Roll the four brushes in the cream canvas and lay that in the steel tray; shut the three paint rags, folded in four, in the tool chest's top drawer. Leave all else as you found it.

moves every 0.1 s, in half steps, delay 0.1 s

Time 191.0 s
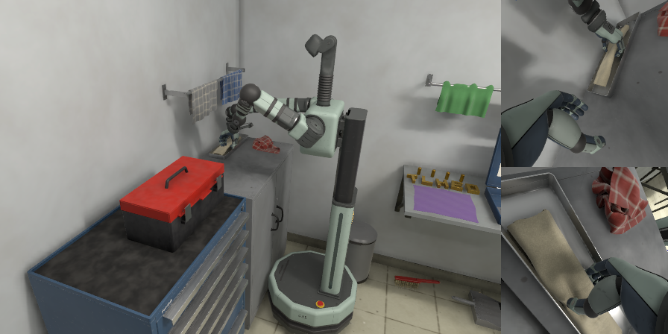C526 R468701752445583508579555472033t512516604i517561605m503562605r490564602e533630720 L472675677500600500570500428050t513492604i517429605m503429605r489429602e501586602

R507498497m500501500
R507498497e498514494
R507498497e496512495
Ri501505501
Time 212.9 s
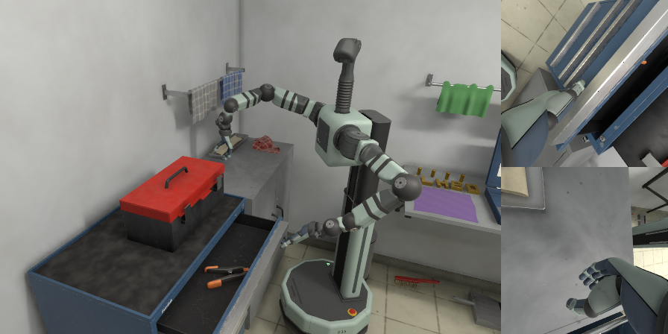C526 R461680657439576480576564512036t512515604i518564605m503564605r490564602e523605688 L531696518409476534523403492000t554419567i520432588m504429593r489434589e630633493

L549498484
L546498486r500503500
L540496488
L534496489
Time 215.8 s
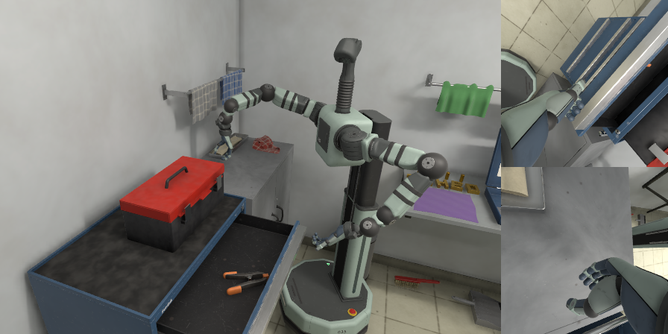C526 R461680657439576480576564512036t512515604i518564605m503564605r490564602e522605688 L562692512408481534518402493000t554419567i519433588m504429593r489435589e653620505

L493446526498502497500
L481450529499502498500
L472456531
L473464525
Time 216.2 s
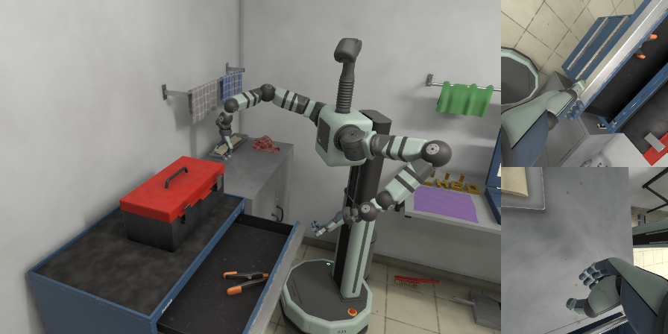C526 R461680657439576479576564512036t512515604i518564605m503564605r490564602e522605688 L560681518408483535516401494000t554419567i519433588m504429593r489435589e656611510

L481474518
L492484510
L499494506
hold
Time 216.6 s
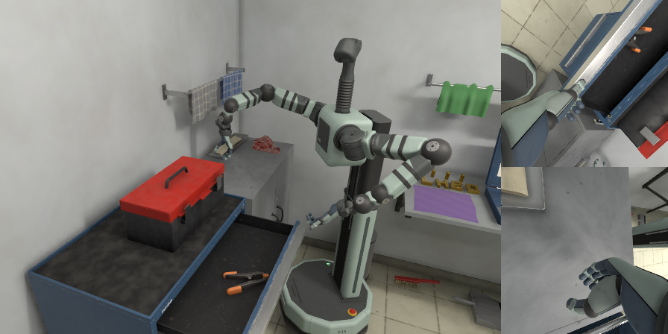C526 R461680657439576479576564512036t512515604i518564605m503564605r490564602e522605688 L556676521408483535516401494000t554419567i519433588m504429593r489435589e656609510

hold
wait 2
B501499497
B502497486
B505495471
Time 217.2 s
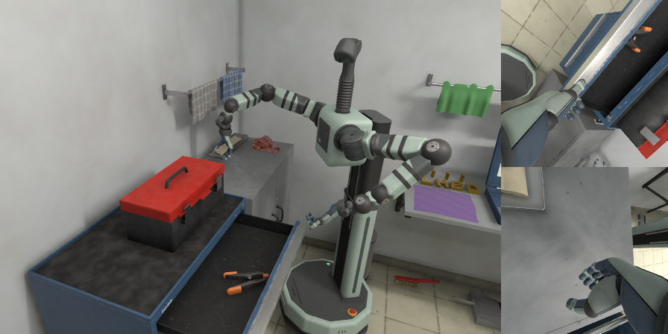C526 R461679657438576480576564512036t512515604i518564605m503564605r490564602e523605688 L556677521408483535516401494000t554419567i519433588m504429593r489435589e656609510

B507492457
B509489445
B510487436
B511486430
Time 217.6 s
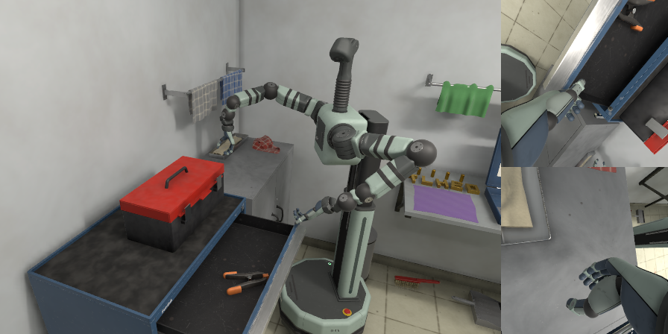C526 R464680678437576487577564503036t512515604i518564605m503564605r490564602e528605701 L542677532413483546515401492000t554419567i519433588m504429593r489435589e639610509

B511486428
B511487429
B510487433
B509488441
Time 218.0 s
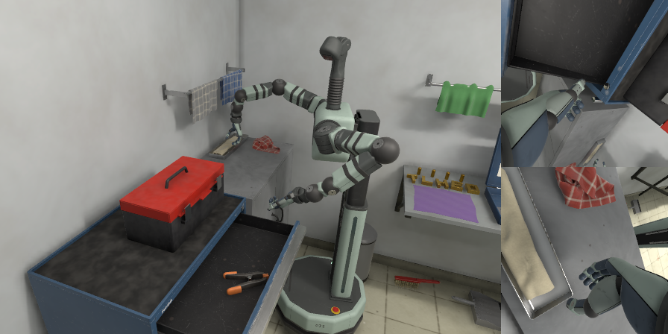C526 R477680719435576502575564485036t512515604i518564605m503564605r490564602e547605728 L517677558426483565513401489000t554419567i519433588m504429593r489435589e604609513

B508491452
B506494464
B503496479
hold
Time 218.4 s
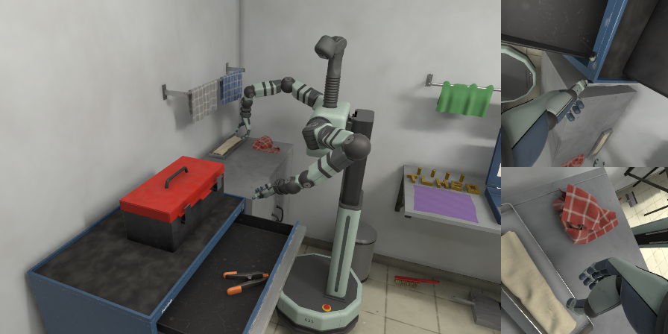C526 R487680739436576510573564475036t512515604i518564605m503564605r490564602e556605737 L508676575435483574511401487000t554419567i519433588m504429593r489435589e591609518

hold
hold
hold
hold
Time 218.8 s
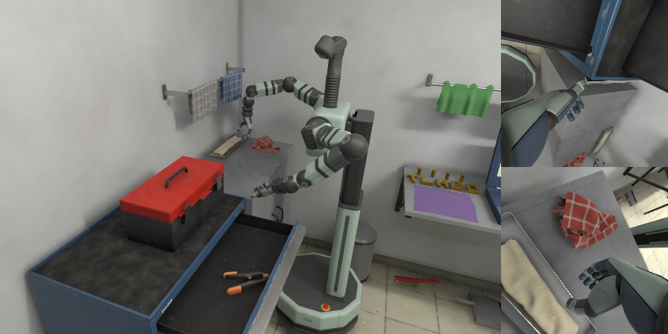C526 R489679740436576511572564475036t512515604i518564605m503564605r490564602e557605738 L507677575436483574511401487000t554419567i519433588m504429593r489435589e589609518

hold
hold
hold
hold
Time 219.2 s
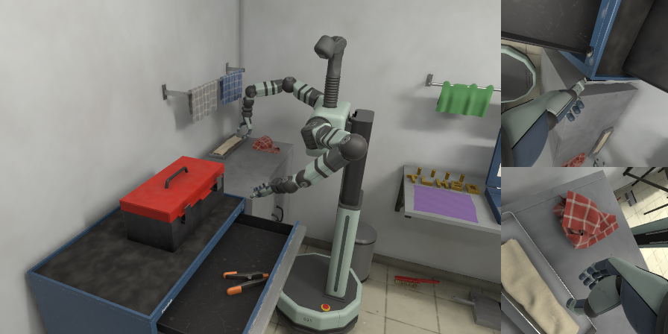C526 R488680741436576511572564475036t512515604i518564605m503564605r490564602e557605738 L507677576436483575511401487000t554419567i519433588m504429593r489435589e589609518

hold
E494500
E474500
E442500
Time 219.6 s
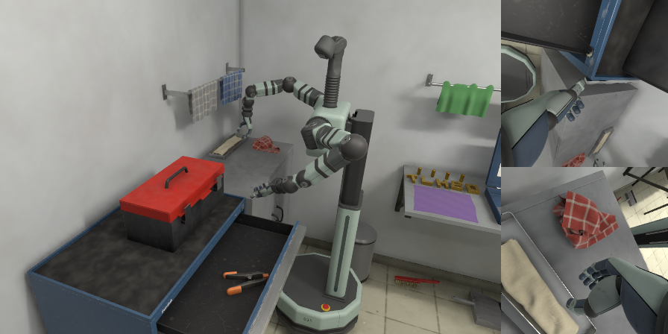C526 R488680741436576511572564475036t512515604i518564605m503564605r490564602e557605738 L507677576436483575511401487000t554419567i519433588m504429593r489435589e589609518

E409500
E386500
E378500
E390500
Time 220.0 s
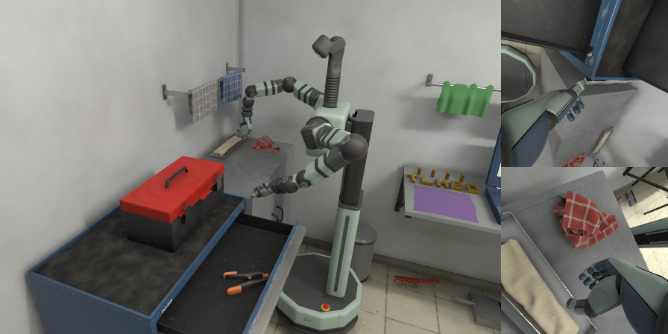C526 R488680741436576511572564475036t512515604i518564605m503564605r490564602e557605738 L507677576436483575511401487000t554419567i519433588m504429593r489435589e589609518

E417500
hold
hold
hold
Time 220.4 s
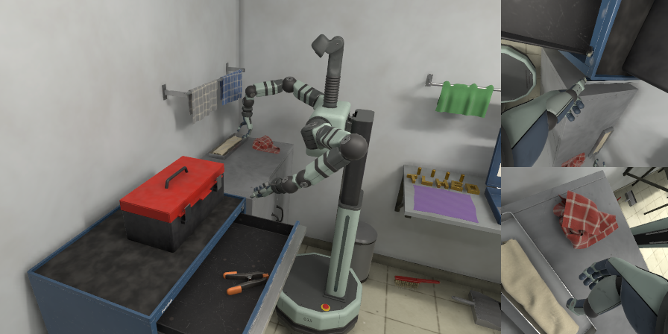C526 R488680741436576511572564475036t512515604i518564605m503564605r490564602e557605738 L507677576436483575511401487000t554419567i519433588m504429593r489435589e589609518

hold
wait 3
Lt501501501i500499501
Lt508513509i499496508m500498502r500499501
Lt508538525i499488515m500493507r500495506
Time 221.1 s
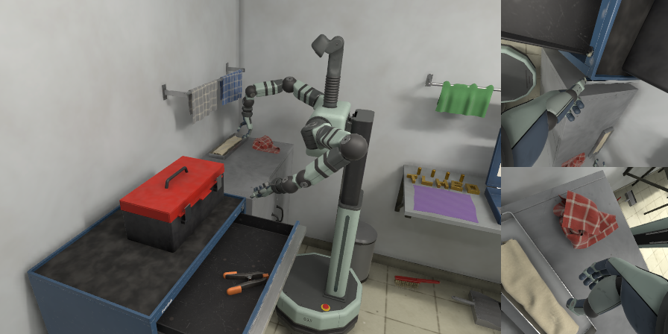C526 R488680741436576511572564475036t512515604i518564605m503564605r490564602e557605738 L507677576436483575511401487000t555420567i519432589m504429593r489435589e589609518

Lt489563534i499481513m500488509r500486511
Lt455576528i499487508m500488508r501481511
Lt456555514m500489505r501484507
Lt467532501i499498500
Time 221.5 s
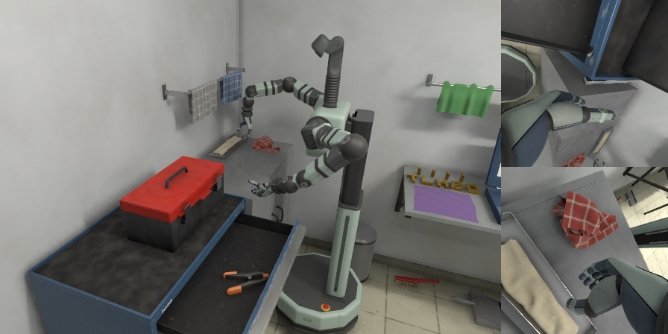C526 R488680741436576511572564475036t512515604i518564605m503564605r490564602e557605738 L507677576436483575511401487062t537489606i518412605m504416604r489417601e589609518

Lt486514497r500496501
Lt493506498r500498500
hold
Rt500499500 Lt498499500i501500500m500501500
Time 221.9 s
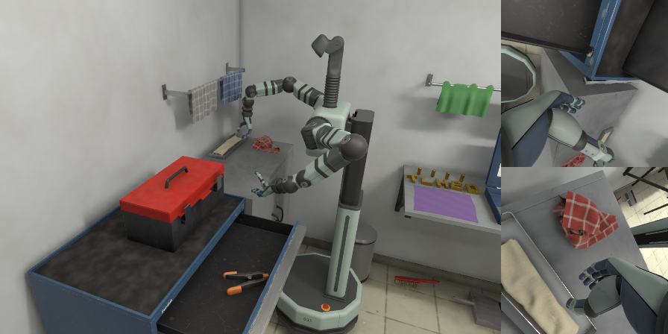C526 R488680741436576511572564475036t512515604i518564605m503564605r490564602e557605738 L507677576436483575511401487080t514510603i517413605m504411605r490411602e589609518

R503496495501498504500t500496500i500504500m500504500r500504500 L495498505t499492501i500504500m500504500r500504500
R504492486501498510500t500493500i500507500m500507500r500507500 L485498514500498500500t500489501i500507500m500508500r500507500
R504484476502496516500 L472496526500496500500t500488501i500508500m500510500r500510500
R505478465503492524500 L461494538500494500500t500489500i500507499m500511500r500510500
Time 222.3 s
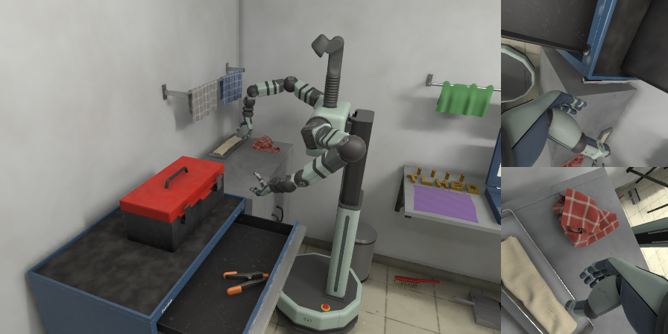C526 R488678738431572511568569477047t512510604i518569605m503569605r490570602e561604741 L503676579434483574511401487067t513500604i517421606m504418605r490418602e586612517

R505476459504490528500 L456494541500492500500t500495500i500507499m500511500r500511500
R505474457504492528500 L454494544500492500500t500496500i500503500m500505500r500505500
R503472458504492528500 L452494543500492500500t500498500i500504500m500504500r500505500
R503474458504492528500 L452496543500492500500t500494500i500501500m499500500
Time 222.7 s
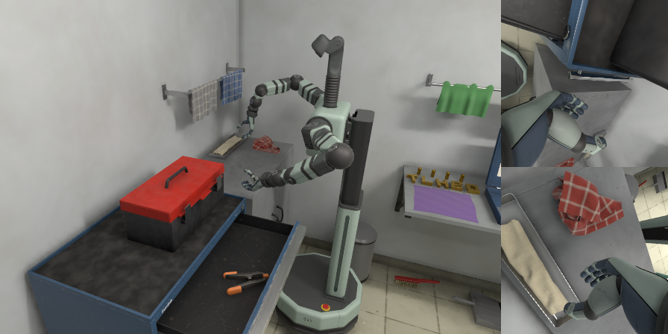C526 R488673730419558508556581482050t512508604i518570605m503570605r490571602e568604746 L494675586431483570512401488054t513494605i517427605m504427605r490426602e578617515

R503476460504490528500 L452496543500492500500t500499500m500502500r500501500
R503476460504490528500 L452494543500492500500t500499500i500501500m500501500r500501500
R503474460504492530500 L454492544501492502500t500502500
R503474460504492530500 L459490545501492504500t500501500
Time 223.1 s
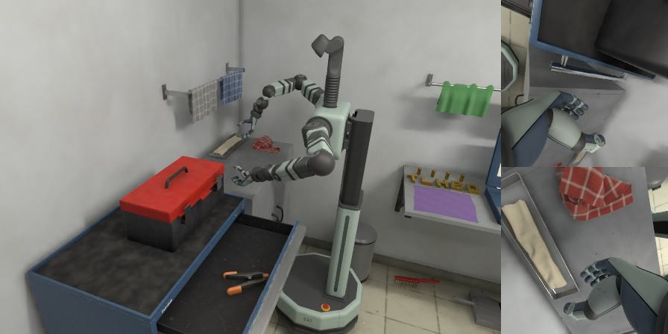C526 R488667720408539504538592488050t512508604i518570605m503571605r490571602e574604750 L482674595427483566513402488050t513491605i517428605m504429605r490429602e563623514

R500476463504492528500 L461486546502492506500
R495476468506494528500 L465482547502492508500
R488476472508498529500 L470478550503490510500
R483476476510500528500 L473474553504490513500
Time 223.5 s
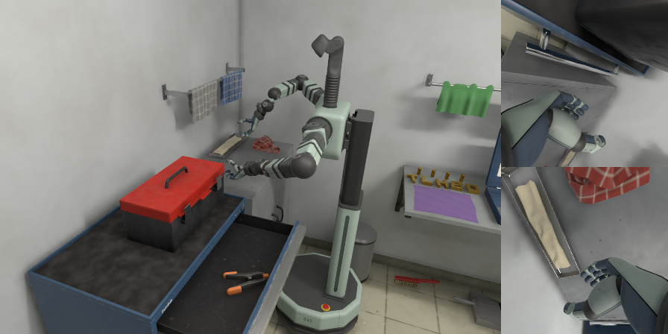C526 R486660712401515501515599494050t512508604i518570605m503571605r490571602e575605751 L473671607424477560519403488050t513492605i517429605m504429605r490429602e544628519

R481478476511500526500 L473472553506490513500
R481478476512500528500 L473472553506490513500
R481476476510500528500 L473472553504490515500
R481476478510498528500 L473474553504490513500
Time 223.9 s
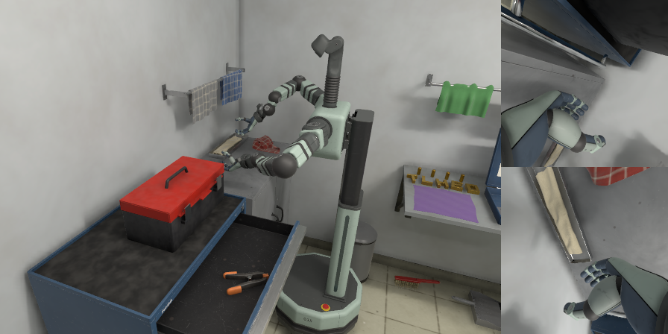C526 R482655707400495501495600502050t512508604i518570605m503571605r490571602e571606749 L466664618422467554530406486050t513492605i517429605m504429605r490429602e528632527

R481476478510498528500e480522495 L473472551506492513500
R481478478510500528500 L474468549506492515500
R481476476510500528500 L474464542506494515500e455520548
R481474476512500528500 L473458539506496515500e466512541
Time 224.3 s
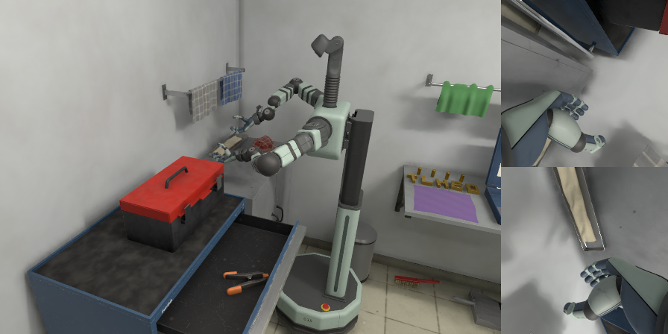C526 R477650702403477500477597509050t512508604i518570605m503571605r490571602e568609748 L460659627423458549539409485050t513492605i517429605m504429605r490429602e519635535

R481474476512500528500 L474452534504498515500e468506536
R479474477510500528500 L474448534505500517500e476502532
R479476477511500530500 L474450532507500517500
R479474477511500530500 L474450532506500515500
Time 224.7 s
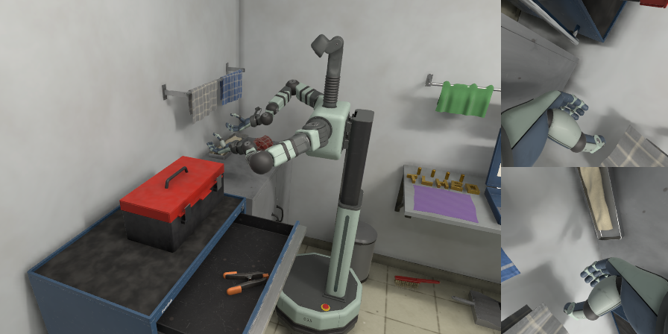C526 R473644697410457498457589516050t512508604i518570605m503571605r490571602e563611745 L454648634428448546550415482050t513492605i517429605m504429605r490429602e512637543

R483476482509500526500 L478456527506500513500
R487480485507500519500 L484466519505500511500
R495486491504500513500e474488468 L493478512
R501492498e489500489
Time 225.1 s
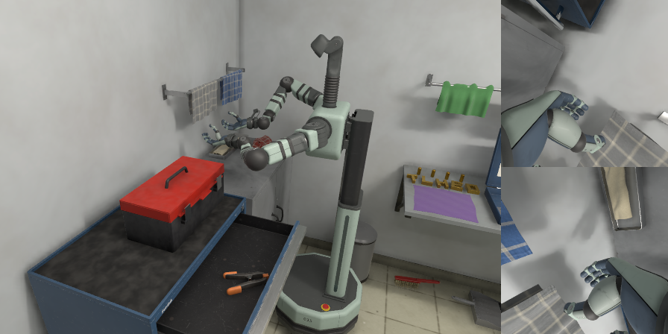C526 R469640693418443494443579522050t512508604i518570605m503571605r490571602e553604733 L449639640433440543557421478050t513492605i517429605m504429605r490429602e508636549

Re497504503
hold
hold
R502500499
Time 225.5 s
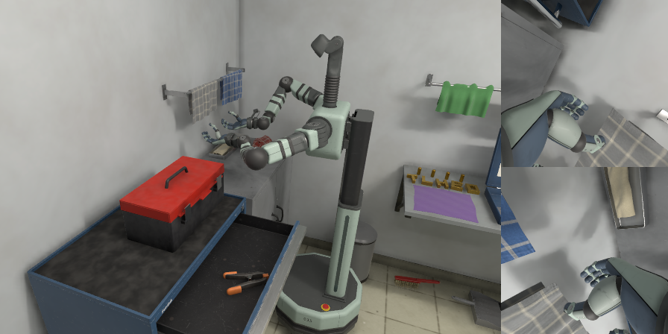C526 R469639693419442494442579522050t512508604i518570605m503571605r490571602e553604733 L449639640433440543557421478050t513492605i517429605m504429605r490429602e508636549

hold
L504500499
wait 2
R502498499 L502498501
R496496499 L495498504
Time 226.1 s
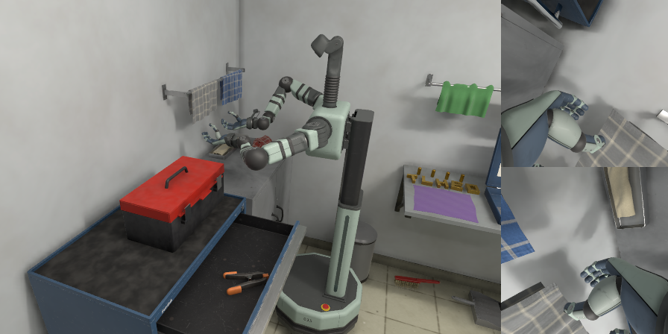C526 R469639693419442494442579522050t512508604i518570605m503571605r490571602e553604733 L449639640433440543557421478050t513492605i517429605m504429605r490429602e508636549

R487492499 L485496504
R477488498 L473492508
R468484496 L465490510
R468482498 L466488512
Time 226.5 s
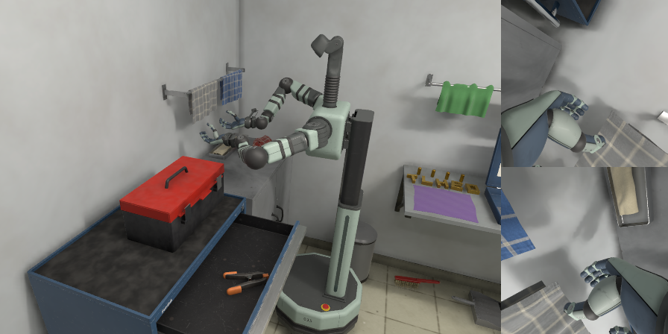C526 R466638692419442494442579522050t512508604i518570605m503571605r490571602e553606734 L445639640433440543557421478050t513492605i517429605m504429605r490429602e507635550

R473482499 L470488511
R480480502 L477484508
R486478502 L483480507
R491478505 L489478505
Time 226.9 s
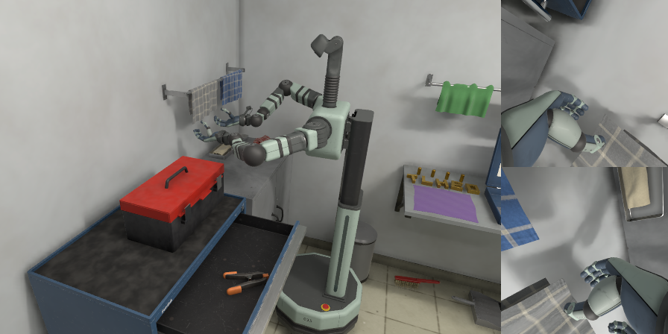C526 R458633692419442494442579522050t512508604i518570605m503571605r490571602e553609735 L438636643433440543557421478050t513492605i517429605m504429605r490429602e505632553

R491478507 L491476505
R490478507 L490476507
R491478505 L490478507
R493482504 L493482504
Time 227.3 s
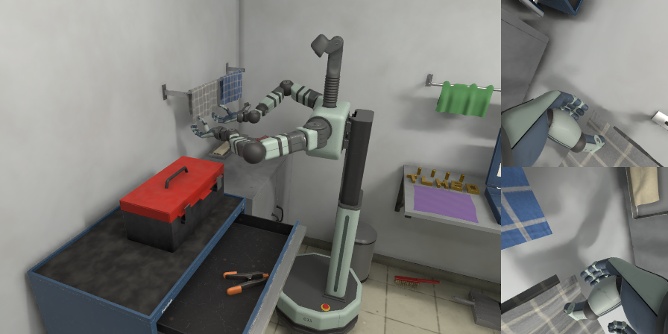C526 R456629693419442494442579522050t512508604i518570605m503571605r490571602e554609736 L435631644433440543557421478050t513492605i517429605m504429605r490429602e505630553

R497486503 L497486503
L501492502
R502496501
hold
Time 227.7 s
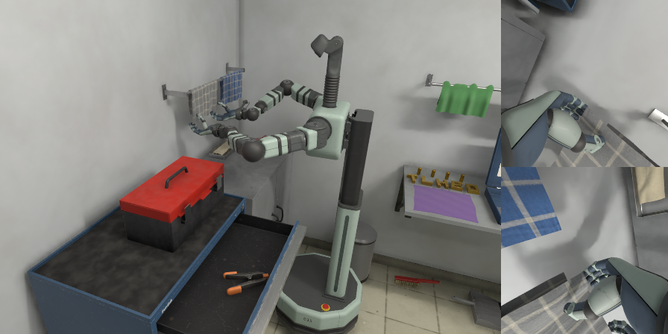C526 R454627694419442494442579522050t512508604i518570605m503571605r490571602e554609736 L433629644433440543557421478050t513492605i517429605m504429605r490429602e504629554

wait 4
R502498501
hold
hold
hold
Rt500505500i500496500m500496500r500496500 Lt500497500i500503500m500503500r500503500
Rt500506500i500494500m500495500r500495500 Lt500495500i500505500m500505500r500505500
Rt500506500m500495500r500495500 Lm500505500r500505500
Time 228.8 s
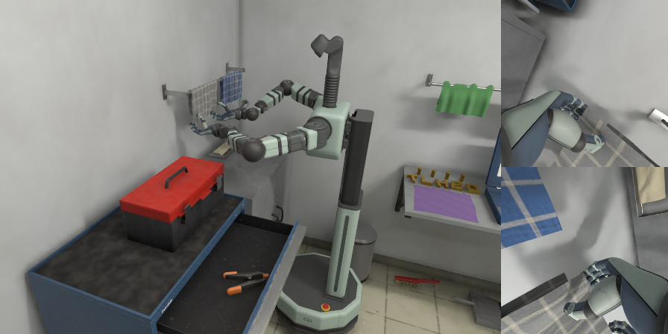C526 R454627694419442494442579522046t512510604i518568605m503569605r490569602e554609736 L433629644433440543557421478047t513491605i517430605m504430605r490431602e504629554

Rt500504500i500495500m500495500r500495500 Lt500496500i500505500m500505500r500505500
Rt500504500i500495500m500495500r500495500 Lt500496500i500505500m500505500r500505500
Rt500504500m500495500r500495500 Lt500496500i500505500m500505500r500505500
Rt500504500i500496500m500495500r500495500 Lt500496500i500505500m500505500r500505500
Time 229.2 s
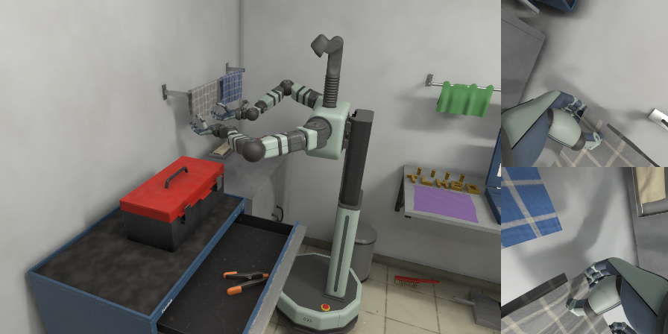C526 R454627694419442494442579522035t512515604i518563605m503563605r490564602e554609736 L433629644433440543557421478037t513486605i517436605m504436605r490436602e504629554

Rt500504500i500496500m500494500r500495500 Lt500496500i500505500m500505500r500505500
Rt500504500i500496500m500494500r500495500 Lt500496500i500505500m500505500r500505500
Rt500504500i500496500m500494500r500495500 Lt500496500i500506500m500505500r500505500
Rt500504500i500496500m500494500r500495500 Lt500495500i500506500m500505500r500505500
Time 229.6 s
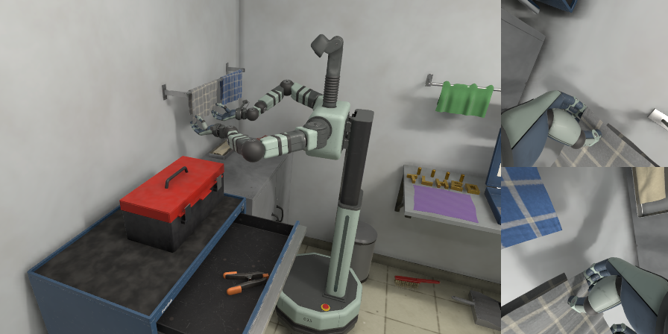C526 R454627694419442494442579522025t513520604i518558605m503556606r490557602e554609736 L433629644433440543557421478026t513481605i517442605m504442605r490442602e504629554

Rt500504500i500496500m500494500r500495500 Lt500495500i500506500m500505500r500505500
Rt500504500i500496500m500494500r500495500 Lt500495500i500506500m500505500r500505500
Rt500504500i500496500m500494499r500495500 Lt500495500i500506500m500505500r500505500
Rt500505500i500496500m500494499r500495500 Lt499495500i500506500m500505500r500505500
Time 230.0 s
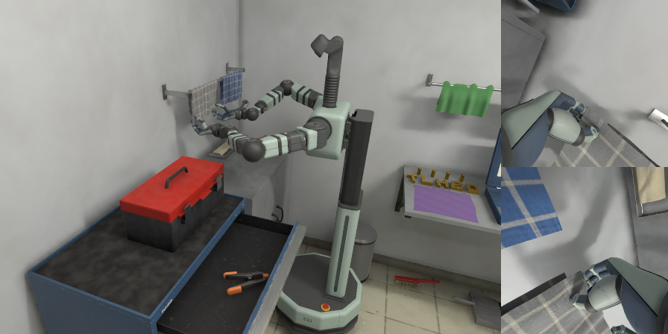C526 R454627694419442494442579522014t513524605i518553605m503549606r490551602e554609736 L433629644433440543557421478014t513476605i517449606m504448605r490448602e504629554

Rt500505500i500496500m500495500r500495500 Lt499495500i500506500m500505500r500505500
Rt500505500i500496500m500495500r500495500 Lt500495500i500506499m500505500r500505500
Rt500505500i500495500m500495500r500495500 Lt500494500i500507499m500505500r500506500
Rt500505500i500495500m500495500r500495500 Lt500494500i500506499m500505500r500506500
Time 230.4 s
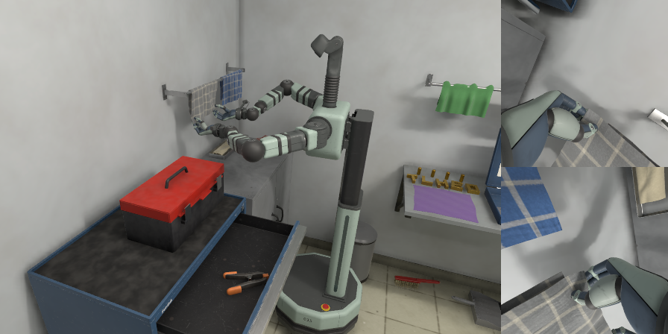C526 R454627694419442494442579522002t513530605i518548605m503542605r490545602e554609736 L433629644433440543557421478001t513470605i517457605m504455606r490455603e504629554

Rt500505500i500495500r500495500 Lt500493500m500505500r500506500
Rt500507499i500494499r500496500 Lt500492499m500506499
Rt500508499i500493498 Lt501486496i499507498m500505498
Rt500508498i499496499 Lt502477491i499511495m500507496
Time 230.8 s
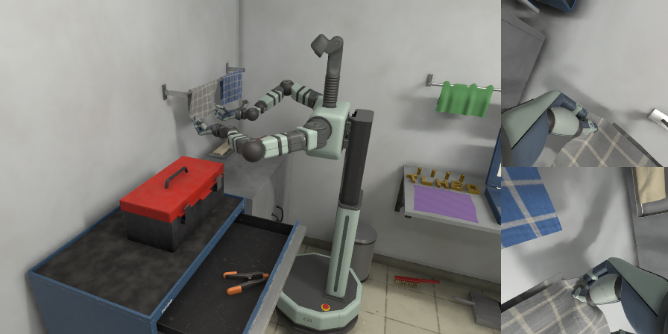C526 R454627694419442494442579522000t513532606i518545606m503540606r490540602e554609736 L433629644433440543557421478000t512470606i518458605m504458607r490461603e504629554

Rt501516494i498492497m501495497 Lt503471488i498515493m501509495
Rt502524490i498487495m501493496
Rt503526488i498485493m501492495
hold
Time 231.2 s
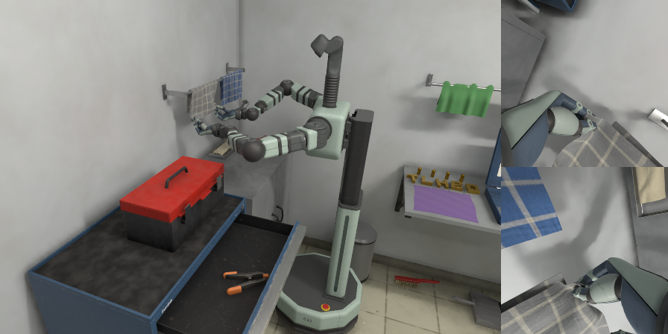C526 R454627694419442494442579522000t513534605i518544606m503539606r490539602e554609736 L433629644433440543557421478000t512467606i519458606m505458607r490462603e504629554

Rt503524489
Ri495488495
hold
hold
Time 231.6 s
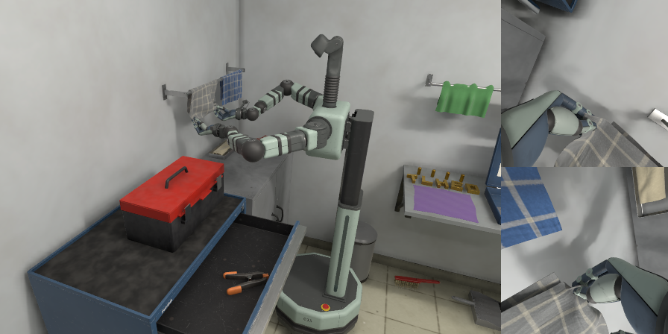C526 R454627694419442494442579522000t512537604i522541605m503540606r490539602e554609736 L433629644433440543557421478000t512467606i519458606m506458607r490462603e504629554

Rt503522490i494490495
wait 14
L502496501
hold
L502496501501500502500
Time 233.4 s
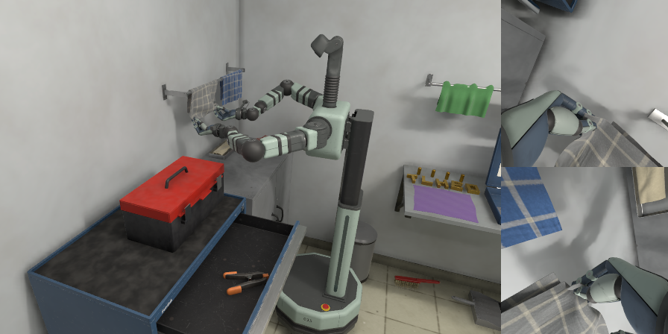C526 R454627694419442494442579522000t512537605i522540605m503540606r490538602e554609736 L433629644433440543557421478000t512467606i519458606m506458607r490462603e504629554

L504498501
hold
hold
hold
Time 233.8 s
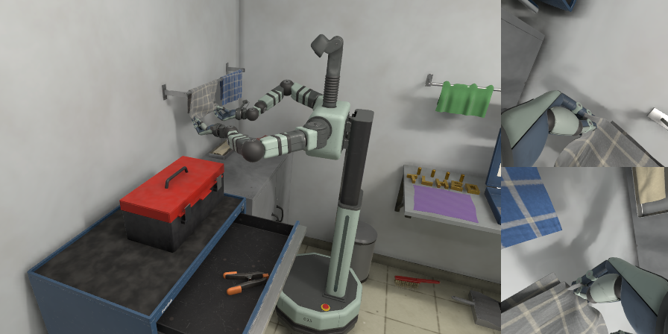C526 R454627694419442494442579522000t512537605i522540605m503540606r490538602e554609736 L433629644433439543558421478000t512467606i519458606m506458607r490462603e504629554

R504498501
R512494497499498496500 L510492497497500497500
R521488494497500490500 L521486494496500493500
R532480489494500485500 L534478488497500488500
R539474485493500483500 L542472486496500485500
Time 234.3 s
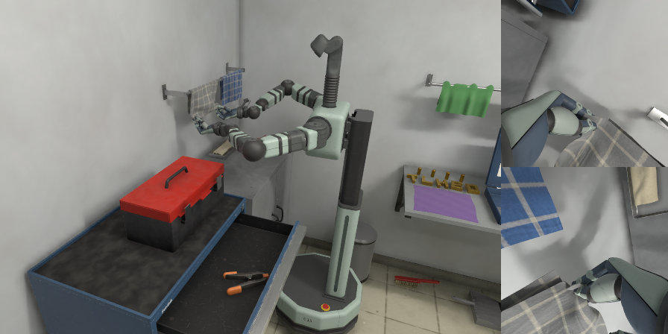C526 R457625693416446495446582521000t512537605i522540605m503540606r490538602e555609738 L436628644431443544555419480000t512467606i519458606m506458607r490462603e505628552

R543472482493500481500e505500503 L544470486493500483500
R541474484492500479500 L541470484491500484500
R539470485492500479500 L539472485491500484500
R538470487492500479500 L539472485493500483500
